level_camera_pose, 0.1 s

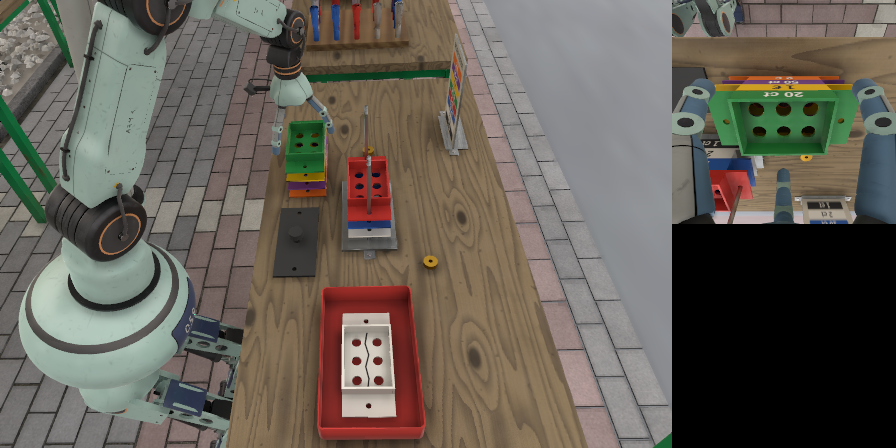R -131 696 953, 0 100 0, 51 0 86, 142, tips 0 -82 147, 71 41 147, -71 40 146. Base. Camera 823, -4 73 68, 100 5 0
R467674488500600500551500586142t500500500i500500500m500500500 B500500500

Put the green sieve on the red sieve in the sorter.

R467678488500600500550500586124t500512500i489494500m512494501
